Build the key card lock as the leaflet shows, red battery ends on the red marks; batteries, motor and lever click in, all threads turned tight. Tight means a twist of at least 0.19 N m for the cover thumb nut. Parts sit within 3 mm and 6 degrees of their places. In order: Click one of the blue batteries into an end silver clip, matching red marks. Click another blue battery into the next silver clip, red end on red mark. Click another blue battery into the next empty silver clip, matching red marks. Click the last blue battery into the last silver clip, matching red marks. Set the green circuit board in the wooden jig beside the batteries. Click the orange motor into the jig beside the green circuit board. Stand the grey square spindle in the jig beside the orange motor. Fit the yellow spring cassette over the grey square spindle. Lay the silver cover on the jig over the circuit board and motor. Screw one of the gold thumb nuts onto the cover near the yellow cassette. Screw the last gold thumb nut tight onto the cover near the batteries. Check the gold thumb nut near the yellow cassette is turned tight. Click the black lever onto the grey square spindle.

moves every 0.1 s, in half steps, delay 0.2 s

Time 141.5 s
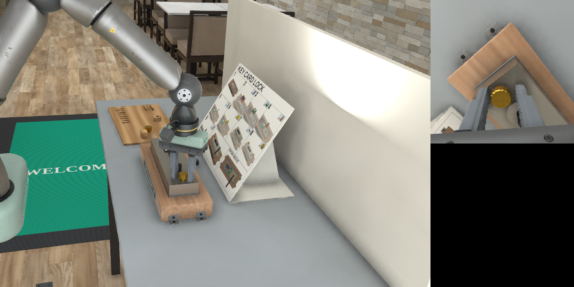C525 R489642497501600501401501510033e414532494

R500500500500390500500
R500500500500390500500
R500500500500392500500
R500502500500392500500
R498500501501390502500
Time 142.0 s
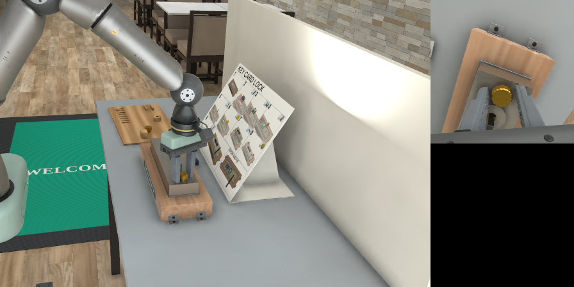C525 R489642497499600501434500425033e415532489

R500500500501390502500
R500500500500390500500e504504469
R500500500500390500500
R500500500500392500500
R500500500500390500500
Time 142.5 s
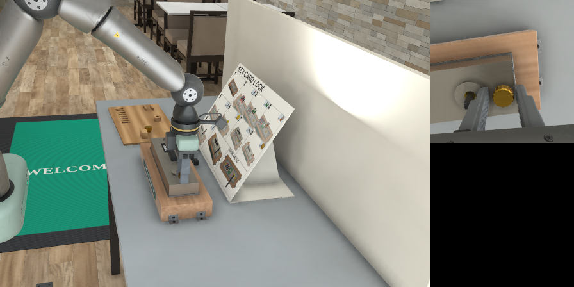C525 R489642497499600499543500410033e416533480

R500500500500390500500
R500500500500390500500
R500500500500392500500
R500500500501392502500
R500502500501390502500e505512462
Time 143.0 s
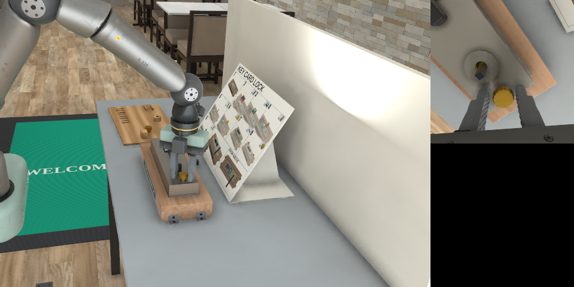C525 R489642497500600499600500494033e417534473

R500502500500390500500
R499500498500390500500
R500500500500402500500
R500500500500434500500
R498500501500464500480
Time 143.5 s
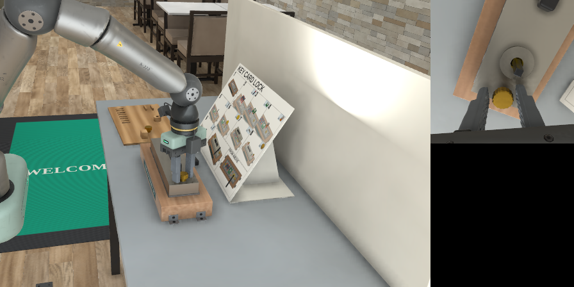C525 R489642497501600499563501577033e418537465

R500500500
hold
hold
R500500500500518500500
R500500500500562500500
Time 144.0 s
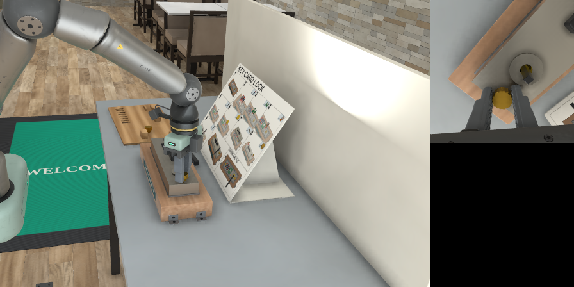C525 R489642497501600499543501590023e419538462

R500500500500598500500
R499500498500610500500
R499500498500612500500
R499500498500614500500e495490527
R497500499500614500500
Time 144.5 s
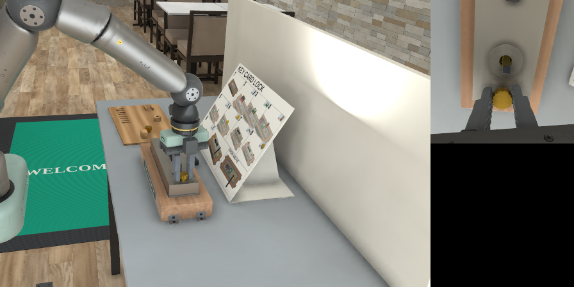C525 R489642497500600499596501527023e418535470

R497500499500614500500
R497500497498614501500
R495500498498612501500
R496500499498612501500
R496500499498612501500
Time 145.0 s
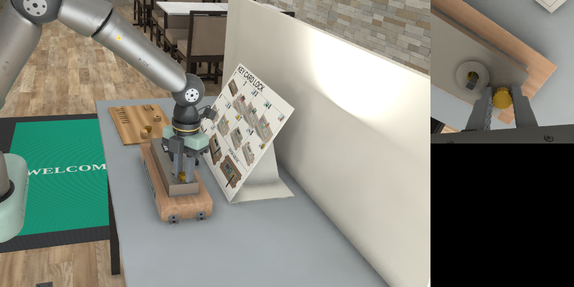C525 R489642497499600500568501427023e417533478

R496500499498612501500
R494500500500612500500
R494500500501612502500
R494500502501612502500e499498520
R494500502501614502500
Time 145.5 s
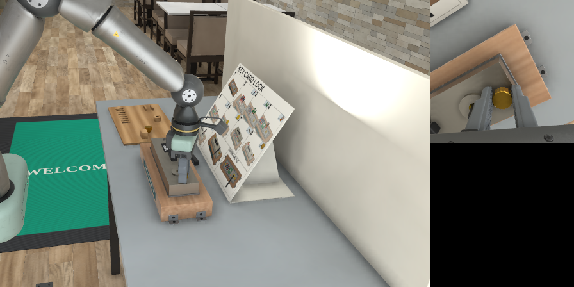C525 R490642497500600501477501403023e416532484

R494500502501614502500
R495500504501612502500
R497500503501612502500
R497500503501612502500
R497500503500612500500
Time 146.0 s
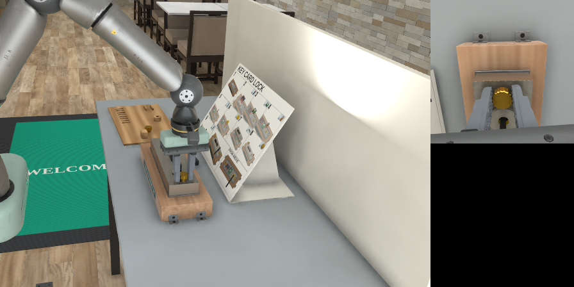C525 R489642497500600501403501475023e415532491

R497500503500612500500
R499500503500612500500
R499500503500594500500
R499500503500550500500
hold
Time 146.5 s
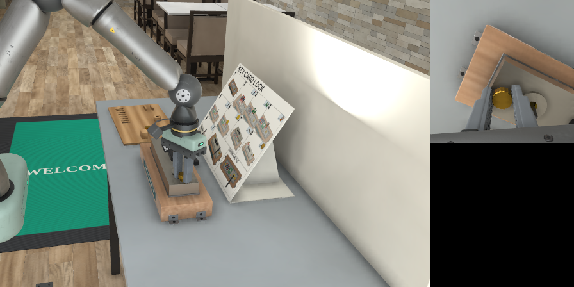C525 R489642497501600500437501578023e414532500

hold
R501500502500500500510
hold
R498502505500496500500
R500502500500460500500e501498480
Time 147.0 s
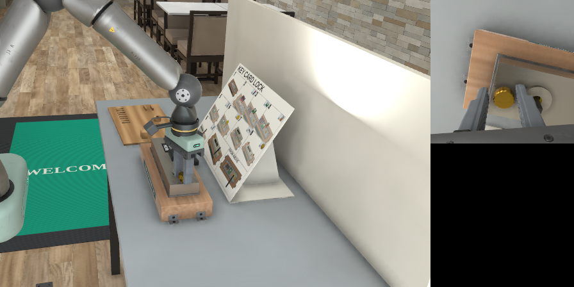C525 R489642497501600500442501582033e414532501

R500502500501416502500
R499502498501394502500
R500500500500390500500
R500500500502390499500
R500500500500390500500
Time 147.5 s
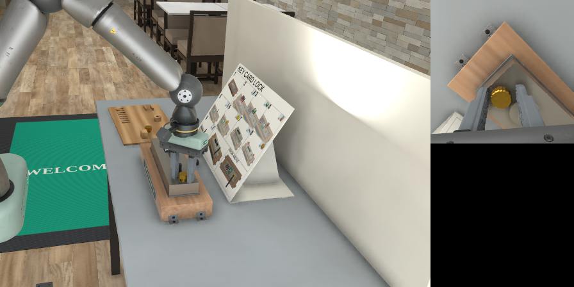C525 R489642497500600501402500521033e415532495

R500500500500390500500
R501500502500390500500
R500500500500390500500
R500500500500392500500
R500500500500390500500
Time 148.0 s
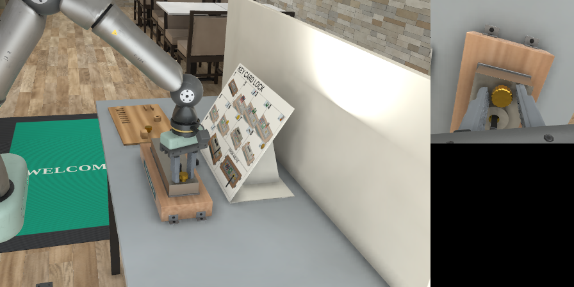C525 R489642497499600501434500425033e415532488

R500500500501390502500
R494502502501390502500
R485502501499390503500e502502470
R482502502498388505500
R482502504499388504500
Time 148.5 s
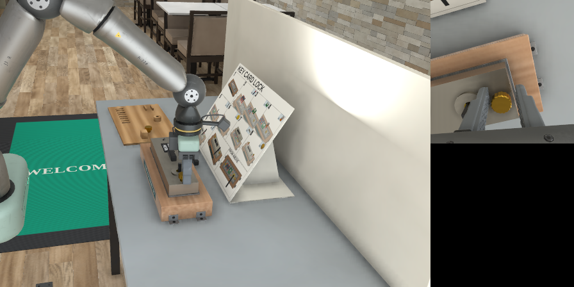C525 R491642497501600500532499405032e417533481

R484502502500386506500
R482504496498386505500
R500502500499388503500
R498500501501390502500
R499500498500390500500
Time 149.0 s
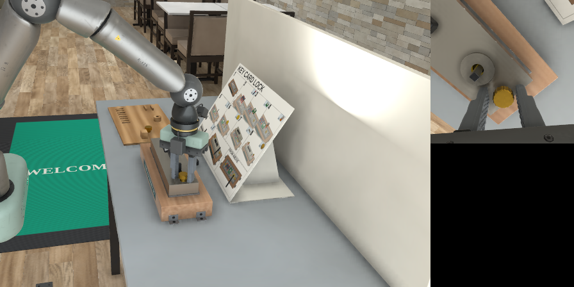C525 R489642497500600499599500483033e417534473

R500502500500390500500e505512462
R500500500500390500500
R501500497500392500500
R501500502500418500500
R500500500500452500480
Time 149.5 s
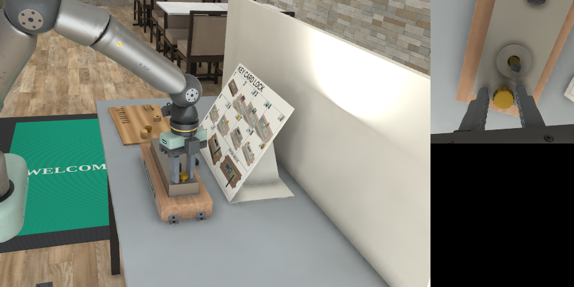C525 R489642497501600499571500571033e418536465

R500500500500476500500
hold
hold
R500500500500504500500
R500500500500540500500
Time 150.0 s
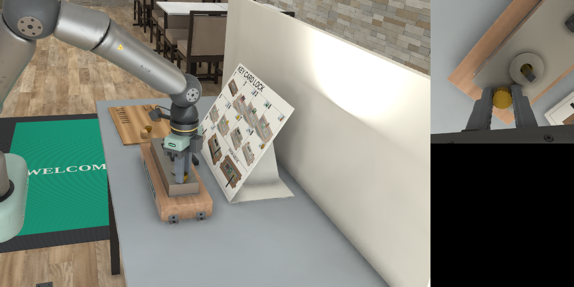C525 R489642497501600499543500590023e419538461

R500500500500584500500
R498500501500608500500
R497500499500612500500
R497500499500612500500
R497500499500612500500
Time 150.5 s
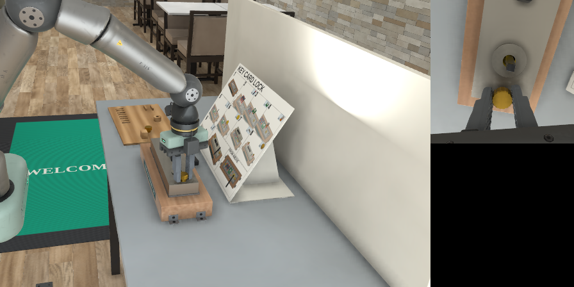C525 R489642497500600499593500536023e418535469

R497500499500612500500
R497500499498614501500e498496524
R497500499499614503500
R496500499500612500500
R496500499500612500500
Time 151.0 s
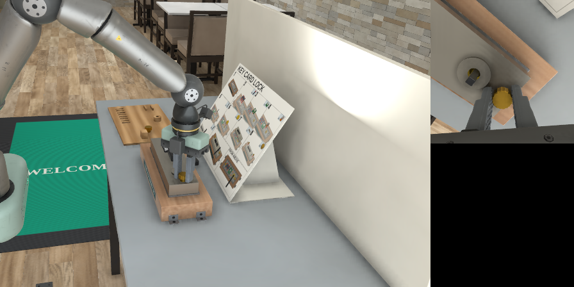C525 R489642497499600499575500434023e417534477

R498500501500614500500
R503502503498614501500
R503502503500612500500
R504502501499614498500
R504502501499614498500
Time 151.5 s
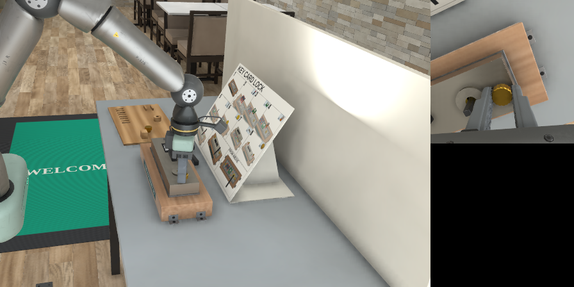C525 R488642497498600501488500401023e416533483

R504502499500612500500
R503502497500612500500
R501502497498614501500
R501502496498614501500
R501502496498612501500
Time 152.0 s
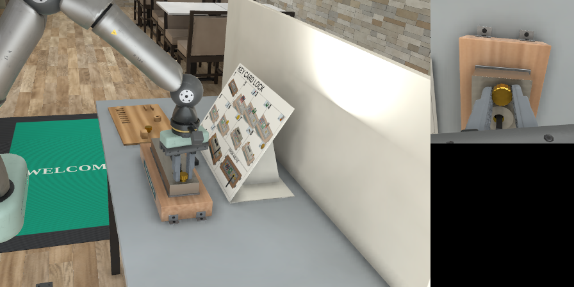C525 R489642498500600502406500465023e415532491

R498502494498612501500e497500522
R496502495498614501500
R496502495498610501500
R494502496499574503500
R494502496498528501500
